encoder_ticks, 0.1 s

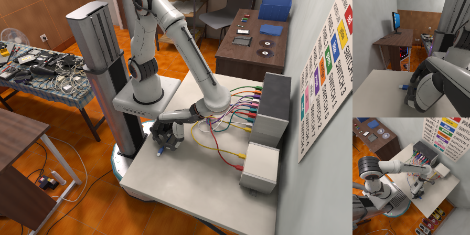R joints 27 16 117 -65 104 159, 294 -320 18, -17 -49 -86, -97 26 4, 3, tips 25 49 153, 26 84 156, 9 62 104, -14 58 93, -30 55 84. Torso joints 418. Base. Camera 557 -735 698, -29 62 -73, 93 37 -5
2358,2229,3382,1306,3234,3858,3,25,49,153,26,84,156,9,62,104,-14,58,93,-30,55,84,418,0,0,2048

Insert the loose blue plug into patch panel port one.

2360,2239,3381,1300,3230,3859,1,25,50,153,26,84,156,9,62,104,-14,58,93,-30,55,84,418,0,0,2048
